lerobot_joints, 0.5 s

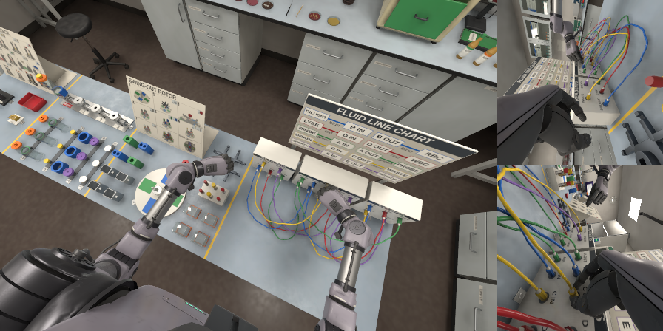R joints 0 9 91 65 -48 -115, 526 -202 126, 73 5 -68, 14 96 22, 3, tips 14 34 124, 21 59 126, 5 45 62, -12 43 55, -28 40 51. L joints -15 17 111 63 -44 -103, 455 238 166, 73 -1 -69, -19 96 -22, 11, tips 15 -28 125, 22 -65 125, 5 -44 74, -11 -40 66, -27 -38 59. Torso joints 779. Base. Camera 211 23 927, 33 15 -93, 42 -91 0
{"right_j1.pos": -0.3, "right_j2.pos": 9.2, "right_j3.pos": 91.3, "right_j4.pos": 65.2, "right_j5.pos": -48.4, "right_j6.pos": -115.2, "right_grip.pos": 3, "right_thumb_x.pos": 14.1, "right_thumb_y.pos": 33.6, "right_thumb_z.pos": 124.3, "right_index_x.pos": 21.5, "right_index_y.pos": 59.0, "right_index_z.pos": 125.5, "right_middle_x.pos": 5.0, "right_middle_y.pos": 44.8, "right_middle_z.pos": 62.5, "right_ring_x.pos": -11.8, "right_ring_y.pos": 42.7, "right_ring_z.pos": 55.5, "right_little_x.pos": -27.7, "right_little_y.pos": 40.1, "right_little_z.pos": 50.6, "left_j1.pos": -14.8, "left_j2.pos": 17.3, "left_j3.pos": 110.6, "left_j4.pos": 63.3, "left_j5.pos": -44.4, "left_j6.pos": -102.7, "left_grip.pos": 11, "left_thumb_x.pos": 14.7, "left_thumb_y.pos": -28.5, "left_thumb_z.pos": 124.6, "left_index_x.pos": 22.0, "left_index_y.pos": -64.6, "left_index_z.pos": 125.2, "left_middle_x.pos": 5.0, "left_middle_y.pos": -43.7, "left_middle_z.pos": 73.8, "left_ring_x.pos": -11.3, "left_ring_y.pos": -40.2, "left_ring_z.pos": 66.1, "left_little_x.pos": -27.0, "left_little_y.pos": -37.6, "left_little_z.pos": 59.2, "t1.pos": 779.3, "forward.pos": 0.0, "left.pos": 0.0, "turn_left.pos": 0.0}

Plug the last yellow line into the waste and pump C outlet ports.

{"right_j1.pos": -11.5, "right_j2.pos": 18.4, "right_j3.pos": 110.0, "right_j4.pos": 65.6, "right_j5.pos": -48.0, "right_j6.pos": -103.0, "right_grip.pos": 11, "right_thumb_x.pos": 14.3, "right_thumb_y.pos": 28.2, "right_thumb_z.pos": 123.9, "right_index_x.pos": 21.5, "right_index_y.pos": 64.5, "right_index_z.pos": 125.0, "right_middle_x.pos": 5.0, "right_middle_y.pos": 44.1, "right_middle_z.pos": 69.3, "right_ring_x.pos": -11.7, "right_ring_y.pos": 42.0, "right_ring_z.pos": 61.3, "right_little_x.pos": -27.7, "right_little_y.pos": 39.0, "right_little_z.pos": 55.3, "left_j1.pos": -14.8, "left_j2.pos": 17.3, "left_j3.pos": 110.6, "left_j4.pos": 63.3, "left_j5.pos": -44.4, "left_j6.pos": -102.7, "left_grip.pos": 11, "left_thumb_x.pos": 14.7, "left_thumb_y.pos": -28.6, "left_thumb_z.pos": 124.6, "left_index_x.pos": 22.5, "left_index_y.pos": -64.7, "left_index_z.pos": 125.2, "left_middle_x.pos": 5.0, "left_middle_y.pos": -43.6, "left_middle_z.pos": 73.8, "left_ring_x.pos": -11.5, "left_ring_y.pos": -40.0, "left_ring_z.pos": 65.8, "left_little_x.pos": -27.3, "left_little_y.pos": -37.7, "left_little_z.pos": 59.3, "t1.pos": 779.4, "forward.pos": -0.2, "left.pos": -0.2, "turn_left.pos": 0.0}
